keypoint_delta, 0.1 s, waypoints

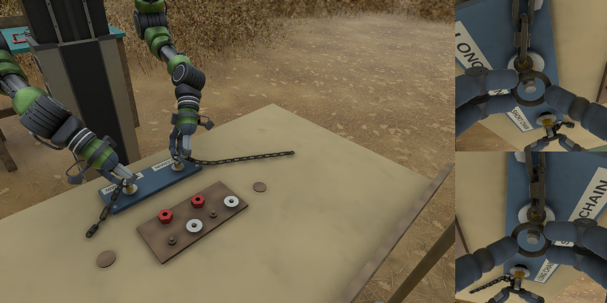R -247 497 517, 33 92 20, -82 18 55, 21, tips 0 -19 129, 12 19 130, -12 19 130. L -132 497 618, -24 92 -31, 37 -21 -90, 21, tips 0 20 129, 12 -19 130, -12 -19 130. Base. Camera 1411, 2 60 80, 100 -3 0

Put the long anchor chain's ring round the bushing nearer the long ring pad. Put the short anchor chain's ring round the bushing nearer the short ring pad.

R497507501488502508512497492t500514492i500490495m500490495 L497504499500506519511500494t500487493i500512494m500510496 B500500500
